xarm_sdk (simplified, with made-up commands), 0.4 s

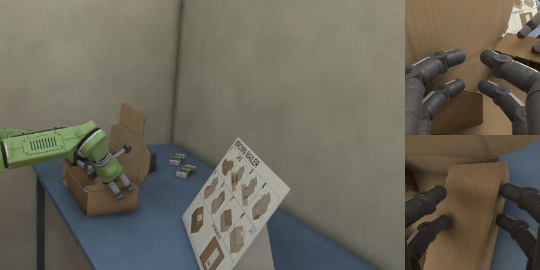R 561 -97 87, 51 46 -73, 26 -89 -38, 54, tips 18 -33 147, 18 36 147, -18 34 146, -18 -34 146. L 579 82 100, 56 -83 -8, -83 -56 -2, 14, tips 18 15 147, 18 -15 147, -18 -16 147, -18 14 146. Base. Camera 90 -1362 603, 50 83 -25, 87 -49 9
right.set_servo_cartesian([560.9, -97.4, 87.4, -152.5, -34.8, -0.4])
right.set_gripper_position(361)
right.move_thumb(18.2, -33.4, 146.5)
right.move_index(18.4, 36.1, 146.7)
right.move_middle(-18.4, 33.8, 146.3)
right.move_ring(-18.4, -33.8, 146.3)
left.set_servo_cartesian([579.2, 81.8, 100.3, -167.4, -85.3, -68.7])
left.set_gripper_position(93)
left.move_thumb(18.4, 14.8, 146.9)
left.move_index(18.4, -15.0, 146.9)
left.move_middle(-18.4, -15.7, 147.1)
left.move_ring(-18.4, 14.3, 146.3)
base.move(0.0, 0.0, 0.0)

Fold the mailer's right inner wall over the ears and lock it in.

right.set_servo_cartesian([571.1, -93.0, 64.1, -183.9, -43.9, -0.7])
right.set_gripper_position(210)
right.move_thumb(18.2, -23.4, 145.8)
right.move_index(18.4, 22.1, 145.0)
right.move_middle(-18.4, 19.6, 144.8)
right.move_ring(-18.4, -19.5, 144.6)
left.set_servo_cartesian([577.6, 82.9, 88.4, -181.1, -85.2, -55.0])
left.set_gripper_position(90)
left.move_thumb(18.4, 14.4, 146.4)
left.move_index(18.4, -14.6, 147.0)
left.move_middle(-18.4, -22.8, 148.2)
left.move_ring(-18.4, 15.4, 147.3)
base.move(-0.1, 0.0, 0.0)
